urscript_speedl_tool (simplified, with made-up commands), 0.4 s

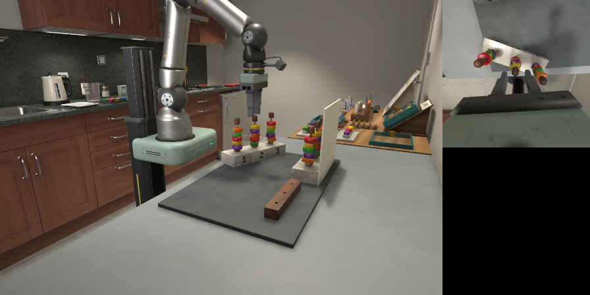R 104 144 898, 1 100 4, -51 4 -86, 38. Base. Camera 314, 0 28 96, 100 2 0

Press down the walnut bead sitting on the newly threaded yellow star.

speedl(in_tool([0.003, -0.003, 0.034, 0.02, 0.00, 0.00]), a=5)
rq_move(168)
set_base([0.000, 0.000, 0.000])
